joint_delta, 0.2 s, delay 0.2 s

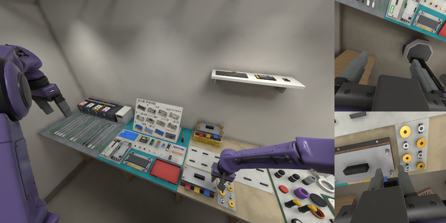R joints 125 21 23 112 -56 -39 76, 442 -192 108, 1 0 -100, -14 -99 0, 34. L joints 153 6 -53 78 48 -98 -24, 416 568 468, 0 0 -100, 0 -100 0, 94. Torso joints 790. Base. Camera 135 18 766, 78 17 -60, 21 -98 0

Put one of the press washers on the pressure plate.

R552628399543450507405491 L500501500499500499500500 B500500500
